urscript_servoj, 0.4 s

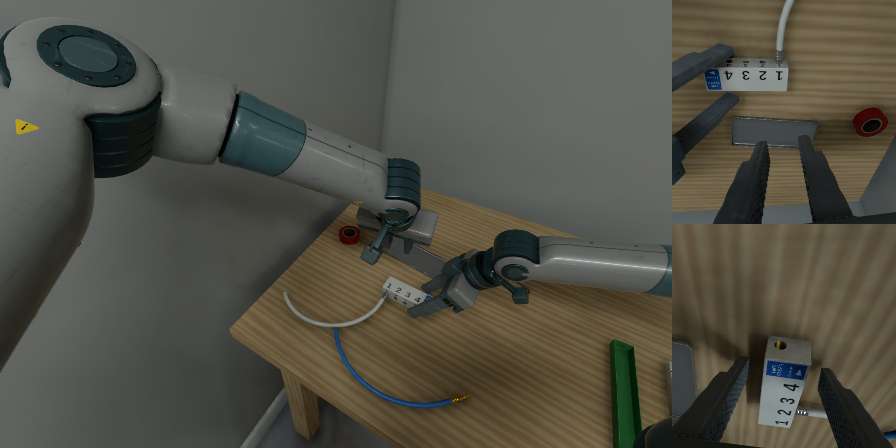R joints 42 78 -67 125 61 -46 13, 502 -354 826, 39 31 -87, -63 78 0, 70. L joints 109 -17 -115 89 -102 48 -105, 557 -301 970, 38 -33 -87, 66 75 0, 30. Torso joints 716. Camera 136 -30 1449, 72 -23 -66, -30 -95 0
servoj([0.7296, 1.3553, -1.1766, 2.1778, 1.0647, -0.8020, 0.2194]) # right
rq_move(115) # right
servoj([1.9033, -0.2903, -2.0150, 1.5489, -1.7792, 0.8312, -1.8399]) # left
rq_move(196) # left
set_torso([0.716])

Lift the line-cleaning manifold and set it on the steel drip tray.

servoj([0.7280, 1.3496, -1.1773, 2.1756, 1.0578, -0.8074, 0.2237]) # right
rq_move(195) # right
